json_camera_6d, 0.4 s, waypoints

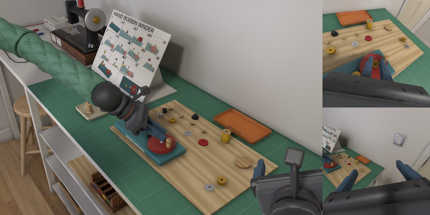R 247 101 610, 34 -36 87, 87 -22 -44, 110. L 2 84 1043, 77 55 32, -5 54 -84, 20. Camera 716, 1 -84 -54
{"right": {"position": [0.247, 0.101, 0.610], "rotation": [-0.350, -0.906, -0.239, 0.871, -0.221, -0.438], "gripper": 0.110}, "left": {"position": [0.002, 0.084, 1.043], "rotation": [0.633, -0.633, -0.445, -0.046, 0.544, -0.838], "gripper": 0.020}}

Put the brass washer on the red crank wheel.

{"right": {"position": [0.247, 0.101, 0.610], "rotation": [-0.351, -0.905, -0.238, 0.871, -0.222, -0.438], "gripper": 0.110}, "left": {"position": [0.002, 0.092, 1.048], "rotation": [0.634, -0.638, -0.436, -0.030, 0.543, -0.839], "gripper": 0.010}}
